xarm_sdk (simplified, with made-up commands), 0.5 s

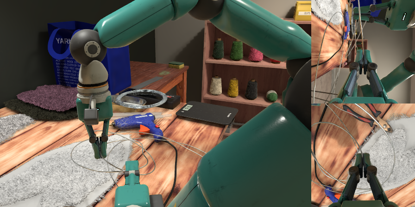R 608 -64 129, -1 6 -100, 99 14 0, 0. L 531 33 142, 4 -100 0, 0 0 100, 1. Camera 504 452 446, -5 -93 -37, -100 6 -2
right.set_servo_cartesian([607.6, -64.3, 128.7, 179.9, -3.2, 97.9])
right.set_gripper_position(1)
left.set_servo_cartesian([531.3, 32.9, 142.2, 90.0, 0.0, 2.1])
left.set_gripper_position(5)

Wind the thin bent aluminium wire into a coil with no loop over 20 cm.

right.set_servo_cartesian([608.7, -68.2, 128.4, 179.9, -3.2, 93.1])
right.set_gripper_position(0)
left.set_servo_cartesian([531.2, 33.0, 142.2, 89.9, 0.1, 2.0])
left.set_gripper_position(0)
